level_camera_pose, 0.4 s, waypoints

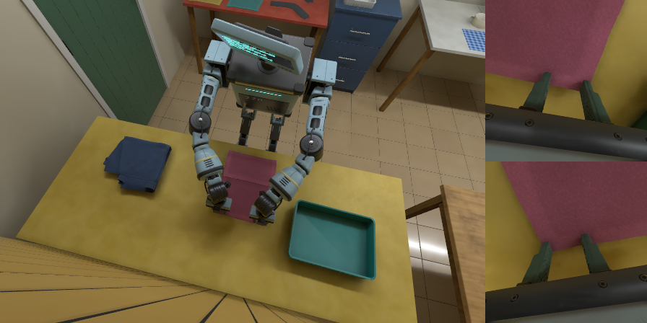R -82 1105 318, -2 100 -9, 97 0 -23, 44. L 115 1108 267, -1 100 -8, 97 -1 -23, 44. Base. Camera 1126, 2 88 47, 100 -3 0
R479776329498600491597500477044 L529777317499600492597499477044 B500500500

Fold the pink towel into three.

R479778329 L529778317
